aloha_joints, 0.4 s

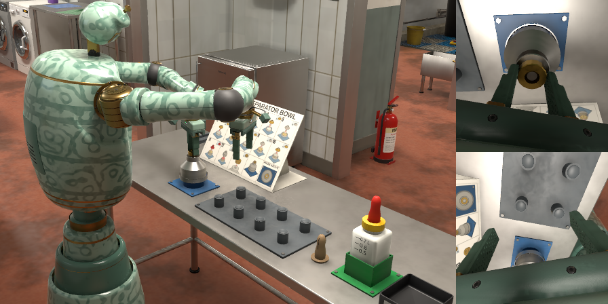R joints 108 50 -105 106 125 -98 -41, 473 -243 193, 0 1 -100, -81 -58 -1, 97. L joints 88 9 -91 101 114 -108 -57, 394 -29 134, 1 0 -100, 6 100 0, 36. Torso joints 333. Base. Camera -401 -1679 873, 46 80 -38, 87 -49 1
[1.532, 0.151, -1.596, 1.758, 1.995, -1.886, -0.990, 0.33, 1.890, 0.867, -1.831, 1.852, 2.185, -1.708, -0.710, 0.88, 0.333, 0.000, 0.000, 0.000]

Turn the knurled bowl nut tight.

[1.440, 0.152, -1.501, 1.757, 1.993, -2.025, -1.786, 0.24, 1.890, 0.865, -1.831, 1.851, 2.185, -1.708, -0.708, 0.88, 0.333, 0.000, 0.000, 0.000]
